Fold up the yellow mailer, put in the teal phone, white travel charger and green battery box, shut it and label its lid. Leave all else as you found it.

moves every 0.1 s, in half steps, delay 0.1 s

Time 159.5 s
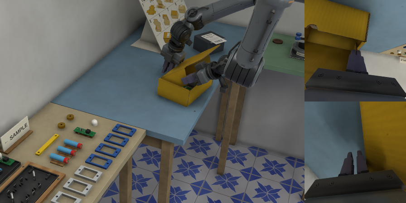C533 R524716638478597514580526447014e611617626 L539702598432558545446504416002e569632499

hold
hold
R500500500500500500486 L500500500502500501512
hold
hold
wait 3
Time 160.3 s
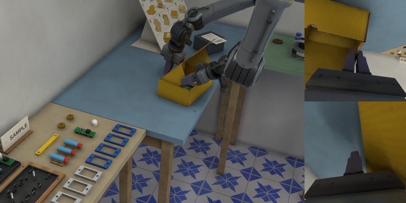C533 R523716638478597514580526447000e611617626 L539702598432557546446504416014e569632499

L501500498
L502500494
R502500499 L512494487
L530480475
R504502499 L552468466499500498500
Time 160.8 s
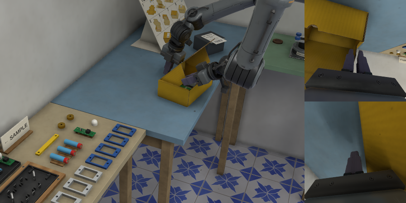C533 R523715638478597514580526446000e611617626 L540700596432557546446504416014e569632498

R504502499 L567460466498504493500e506506462
R505502497 L573452476499508487500e498504462
R504502499500502500500 L567440491499512479500e489500464
R504502499 L555428511499516473500e481498472
L538420527498518470500e475496485
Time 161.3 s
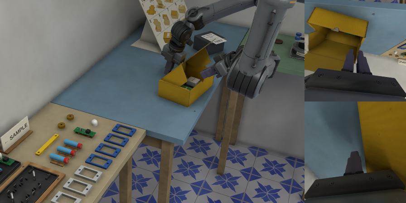C533 R524716638479597514580525446000e612618626 L558687590444566550441511420014e569634487

L524422544499520471500
L511430561501520471500
L495446573501518473500
L480464584502516476500
L471488579503512482500
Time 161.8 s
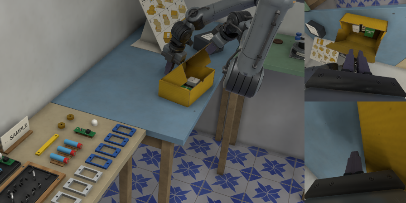C533 R524716638479597514580525446000e612618626 L562668606473577557433527431014e566633487

L467512568501508490500
L474520549
L485520527
L492518508
hold
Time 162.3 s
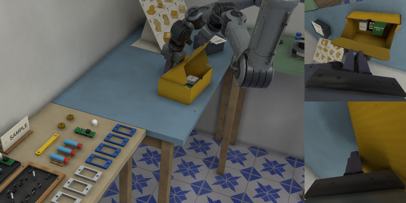C533 R524715639479597514580526446000e612617626 L556668618481579558432532434013e576633497

hold
hold
L499504502
L504490501
L500480506
L495478511
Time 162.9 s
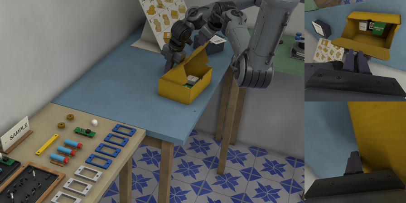C533 R524715639479597514580525446000e612618626 L557666618481579558432531434014e576633497

L496486507
hold
hold
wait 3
L502502499
hold
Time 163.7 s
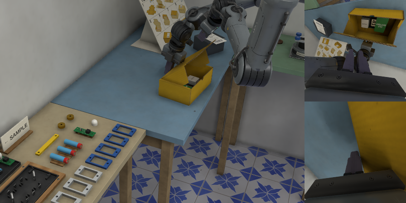C533 R524715638479597514580525446000e612618626 L556663620480579559431532434014e575633499

hold
hold
R503502503502494501500 L504536509500492500500
R506502508502488501500 L510570515500486500500
R508502510499490502500 L529570499
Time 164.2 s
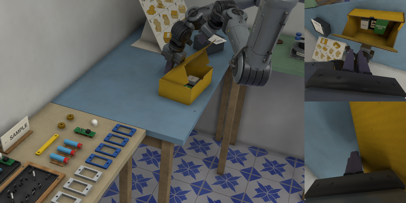C533 R524715638479597514582525449000e612618626 L557669621478579557434532432014e575633499

R503502505 L544560481
L548564469500498500500
L543570472
L536576481
L531580484
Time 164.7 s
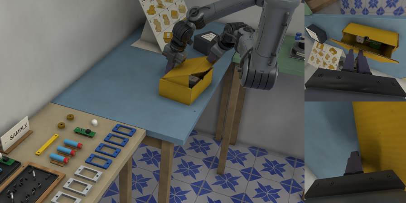C533 R525716639478597513583526451000e613617628 L567687616476578557436532430014e579634496

L524580488
L517576492
L505558497
L498542501
L491536504
